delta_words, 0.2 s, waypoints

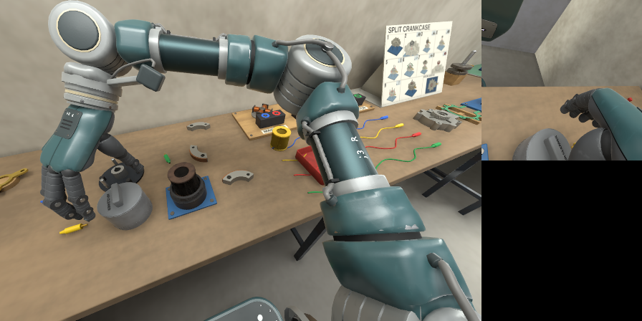R -227 244 176, -1 100 -1, -36 -1 -93, 95, tips 15 -8 124, 21 100 126, 4 104 126, -13 104 122, -28 98 105. Base. Head -20 45. Camera 351, 0 71 71, 100 0 0

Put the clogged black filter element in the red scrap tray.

R right 31 up 15 away 15 cw 17 open 1t501497499i500506498m500502500r500503500l499506497 B500500500
